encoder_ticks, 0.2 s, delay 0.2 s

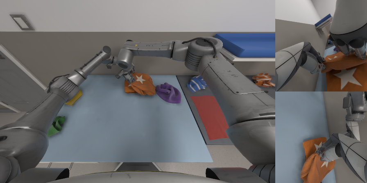R joints 91 25 -82 77 -112 75 -152, 645 43 881, 0 -46 -89, 77 57 -29, 0, tips 20 58 130, 29 60 137, 5 42 129, -11 50 131. L joints 62 32 -40 63 111 -60 -51, 770 46 881, 0 -46 -89, -25 86 -45, 1, tips 17 -39 135, 27 -56 136, 8 -57 139, -11 -52 131. Torso joints 645. Base. Head 0 48. Camera 136 1 1342, 67 0 -75, 0 -100 0
3087,2331,1117,2921,771,2901,322,0,20,58,130,29,60,137,5,42,129,-11,50,131,2752,2412,1595,2769,3309,1369,1466,1,17,-39,135,27,-56,136,8,-57,139,-11,-52,131,645,0,0,2048,2047,2594

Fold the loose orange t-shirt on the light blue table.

3082,2272,1102,2858,766,2900,304,0,23,84,113,18,30,123,5,42,129,-11,51,132,2725,2406,1628,2724,3331,1341,1392,1,22,-82,112,17,-28,123,5,-39,128,-11,-52,131,645,0,0,2048,2048,2594
